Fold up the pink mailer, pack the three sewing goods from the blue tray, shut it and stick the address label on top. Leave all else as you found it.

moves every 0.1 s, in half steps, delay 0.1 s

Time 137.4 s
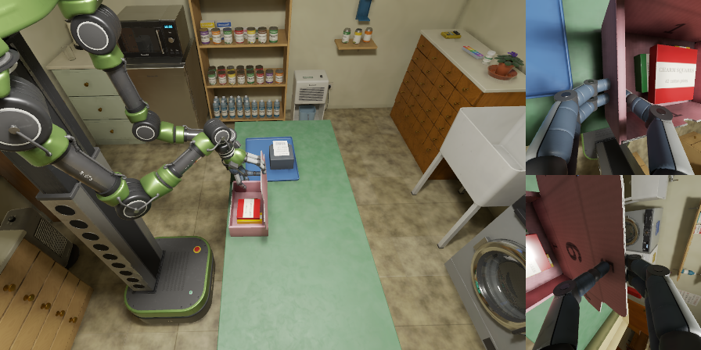C548 R495690425582558500558418500008t500485646i512510647m488510647e392670377 L475747455536588470489472405004t500511644i512489646m488490645e377673475

R467520500499500458500t500528483i500478488m500479489 Lm500519491
R471520499499500453500t500525486i500479489
R477520498501500452500t500522487m500479489
R483522499500500451500t500520489i500478488
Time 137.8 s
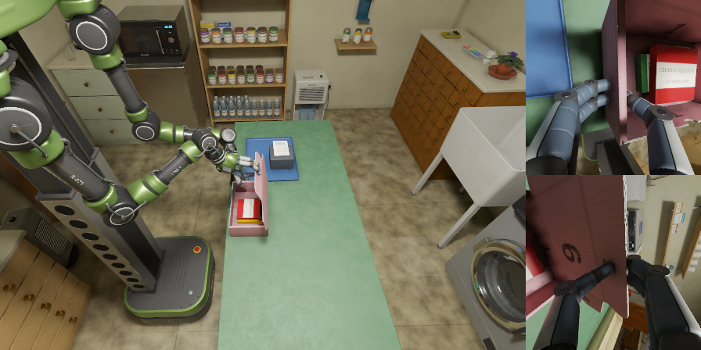C548 R490692425593538499538407500000t500492642i512509646m488509646e380673370 L475747455536588470489472405004t500511644i512490645m488490645e377673475

R485524498500500451500
R487526499500500451500
R489528497500500451500
R492530498500500451500
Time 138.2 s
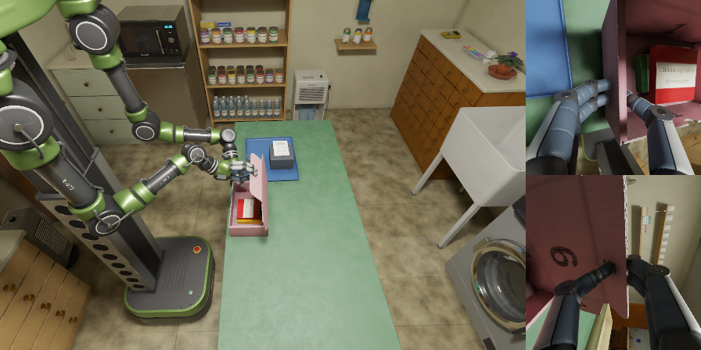C548 R487695425600507499507400500000t500492642i512508646m488509646e373673364 L475747455536588470489472405004t500511644i512490645m488490645e377673475

R492532498500500451500
R493536497501498452500
R498546497500498455500
R503556498499498461500
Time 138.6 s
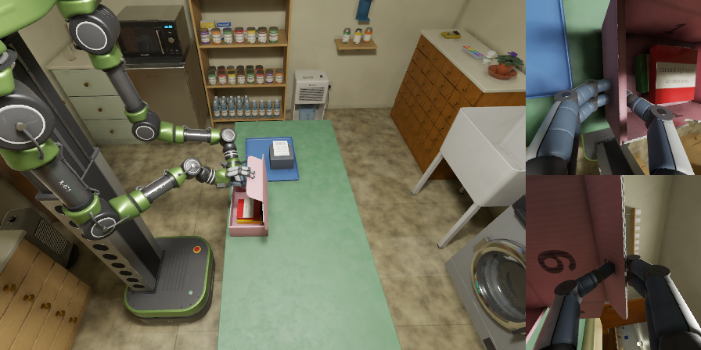C548 R486698425598481499481402500000t500493642i512508645m488508645e372673363 L475747455536588470489472405004t500511644i512490645m488490645e377673475

R513564499499500472500t500517491
R521562499499500484500
R519546500
Rt500519489i500481491m500482491
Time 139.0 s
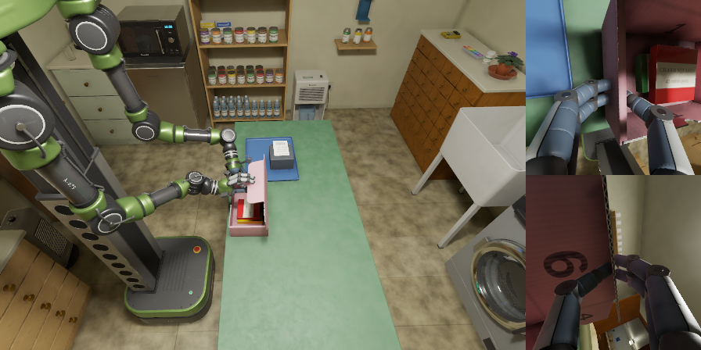C548 R488707425594465500465406500000t500492643i512506644m488506644e377673368 L475747455536588470489472405004t500511644i512490645m488490645e377673475

hold
hold
hold
R499504498500500504500t500511494i500490496m500491496 L496510498t500486493i500511496m500510496
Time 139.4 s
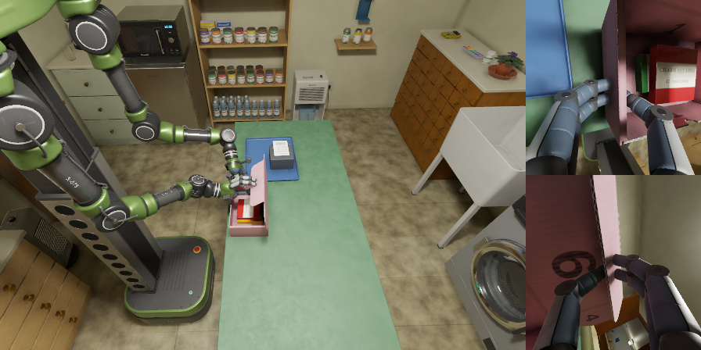C548 R488709425594465500465406500000t500491643i512506644m488506644e378673369 L475747455536588470489472405004t500511644i512490645m488490645e377673475

R494502499500500507500t500501500i500499500m500499500 L496504498t500499500i500501500m500501500
R489494497500500514500t500499500i500501500m500501500 L496500498t500501500i500499500m500499500
R485484498500502523500t500498500i500503500m500503500 L496496498498500501500t500502500i500497500m500497500
R482470497500502533500t500496499i500503499m500503499 L496492498t500503500i500496500m500496500
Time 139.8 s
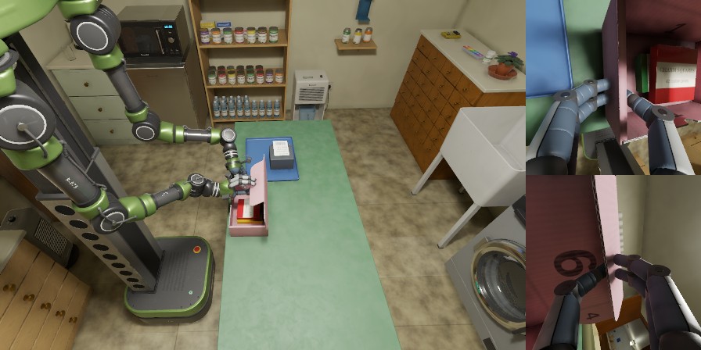C548 R487708425596471500471404500003t500490644i512509645m488509645e375673366 L475747456536588470489472405009t500514645i512488646m488488645e377673475

R482458497499502540500t500491500i500509500m500508500 L494486499t500508500i500491500m500491500
R478450499500500545500t500489502i500513501m500513501 L492474503t500511500i500489501m500489501
R474446500502498544500t500490502i500515501m500514501 L490462506t500508500i500492501m500492501
R461448501502498537500i500508501m500510501 L486450511
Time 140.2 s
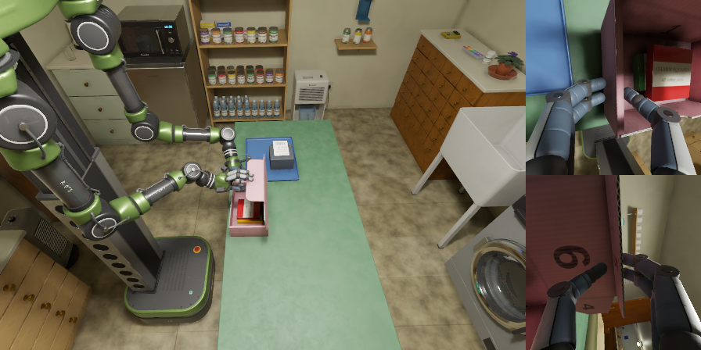C548 R484701425600495499495400500025t500479645i512521646m488521646e371673361 L474743456536588469489471405028t500523645i512478646m488478646e375673475

R450454499503498527500i500502501m500503501 L485440514499502498500
R451464493506498520500t500498500i500499500 L486440516500504496500
R460476485508498516500m500498500 L493442519498508489500
R476490473512498516500i500499500 L501450521499512484500
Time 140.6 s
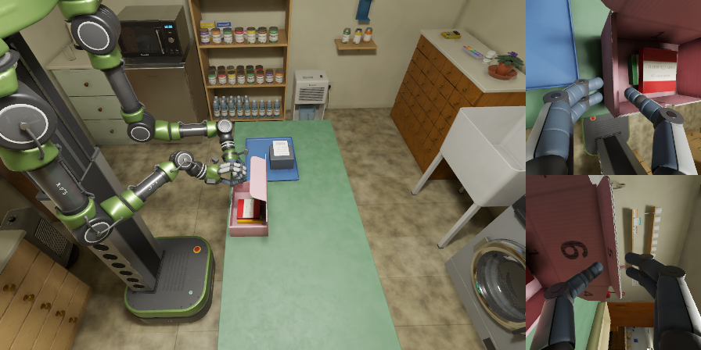C548 R476695424599510501510401498031t500476645i512524646m488525647e367673357 L472733459537587468486471405030t500524645i512477647m488477646e371673474

R489502460518496517500m500499500 L508456521497516481500
R501514445526494519500 L513462520498516478500
R508520434533494522500 L516464521498518478500
R510524425538494523500 L516466521498518478500
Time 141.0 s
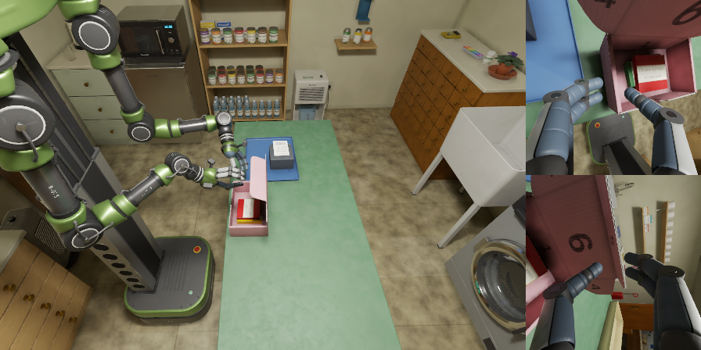C548 R476697416597521506522404485031t500476645i512523647m488524647e361672353 L474726462544582463474472407030t500524645i512477647m488477646e372673474

R510524423539492525500 L516466521498518478500
R511526420540492527500 L516466521495518477500
R512524422540492527500 L516468521495518477500
R512524422540492527500 L517468520497518476500
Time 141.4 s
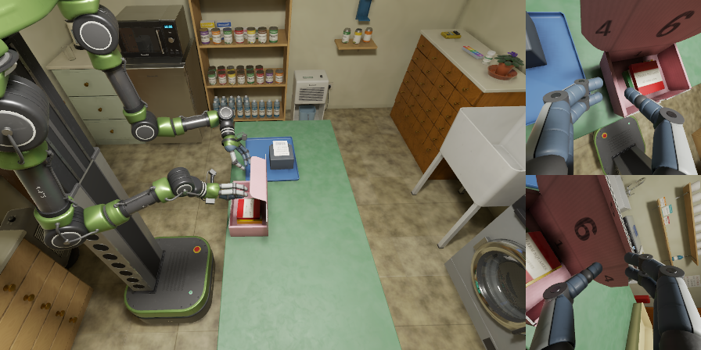C548 R478702402592534517538414465031t500476645i512523647m488524647e353671356 L477720466550574456461475412030t500524645i512477647m488477646e376673476

R513524423539492525500 L517466520498516478500
R513524423539492525500 L516468521498516478500
R513526423539492525500 L517468520498518478500
R515524422540492527500 L520472521497518476500
